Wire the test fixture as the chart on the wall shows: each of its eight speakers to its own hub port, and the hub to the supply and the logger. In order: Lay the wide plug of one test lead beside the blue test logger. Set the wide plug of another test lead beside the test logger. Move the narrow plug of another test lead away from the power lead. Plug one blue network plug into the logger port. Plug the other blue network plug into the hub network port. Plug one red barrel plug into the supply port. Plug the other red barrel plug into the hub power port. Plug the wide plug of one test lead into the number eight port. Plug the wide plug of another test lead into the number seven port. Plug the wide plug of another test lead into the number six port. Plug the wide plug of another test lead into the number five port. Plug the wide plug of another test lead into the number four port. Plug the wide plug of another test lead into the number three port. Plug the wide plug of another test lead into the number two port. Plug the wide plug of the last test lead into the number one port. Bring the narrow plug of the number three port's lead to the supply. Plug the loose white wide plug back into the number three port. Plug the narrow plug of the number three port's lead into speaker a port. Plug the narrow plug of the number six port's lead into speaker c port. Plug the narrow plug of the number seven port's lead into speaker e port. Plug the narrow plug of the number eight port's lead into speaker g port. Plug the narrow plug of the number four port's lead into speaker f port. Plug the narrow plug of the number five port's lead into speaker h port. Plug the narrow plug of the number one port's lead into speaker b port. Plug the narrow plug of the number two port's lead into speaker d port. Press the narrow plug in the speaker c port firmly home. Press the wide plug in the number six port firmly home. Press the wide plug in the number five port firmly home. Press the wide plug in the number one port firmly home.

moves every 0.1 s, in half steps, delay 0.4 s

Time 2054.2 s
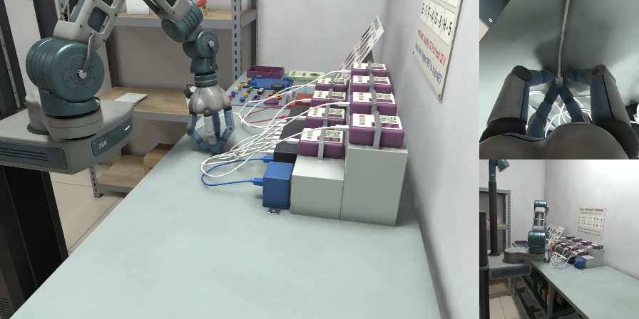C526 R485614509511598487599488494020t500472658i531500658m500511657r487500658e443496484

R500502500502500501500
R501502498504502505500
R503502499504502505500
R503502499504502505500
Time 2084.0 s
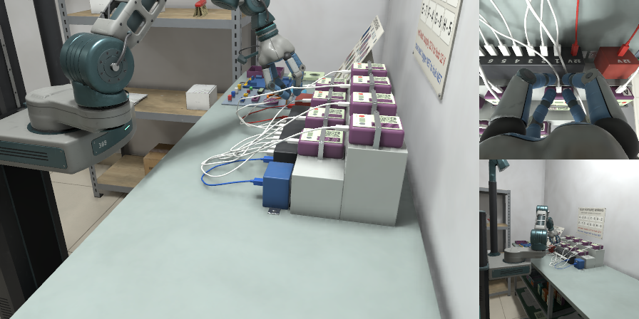C526 R538588539541591489579471553024t500479657i521500657m500522657r478500657e461505504

hold
hold
R501500498
R504502497
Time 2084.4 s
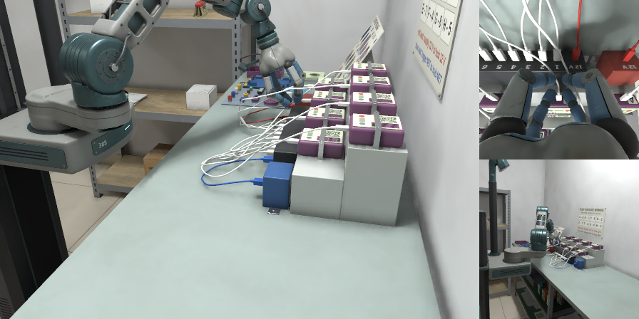C526 R538591539541591490579470553024t500479657i521500657m500522657r478500657e461506504

hold
R501500498
hold
hold
Rm500492500r508500500
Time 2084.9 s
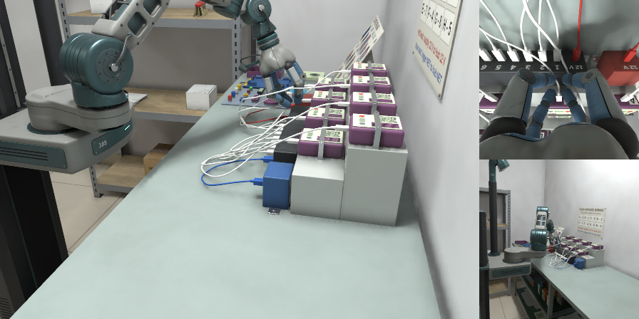C526 R539592538541591490579470553024t500479657i521500657m500522657r478500657e462506504

hold
hold
hold
hold
hold
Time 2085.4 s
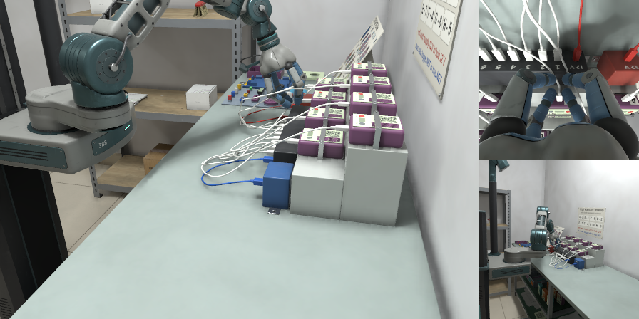C526 R539592538541591490579470553019t500479657i521500657m500517658r484500658e462506504

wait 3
R503500499
R505500498
R508500497
R509500496
R509500496
R509498496501500498500r499500501
